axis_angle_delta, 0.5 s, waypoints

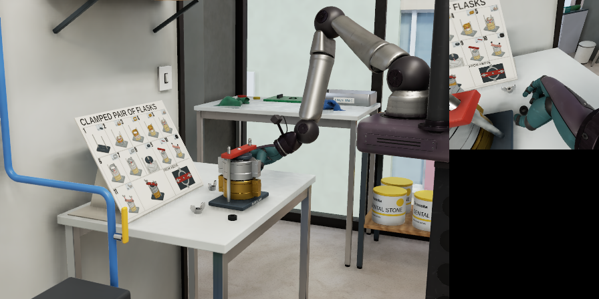R 515 116 45, 22 66 -72, 95 -32 0, 28, tips 15 17 124, 15 76 125, 7 43 74, -10 40 66, -21 39 59. Camera -390 1562 482, 55 -81 -20, -83 -56 0

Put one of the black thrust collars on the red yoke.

position: 0.0 -0.1 -1.4; rotation: 0.62 0.35 -0.70 0.1; gripper: 1.8; thumb: 0.1 0.5 0.0; index: 0.0 -0.4 0.0; middle: 0.0 0.0 0.0; ring: 0.0 0.0 0.0; little: 0.0 0.0 -0.1
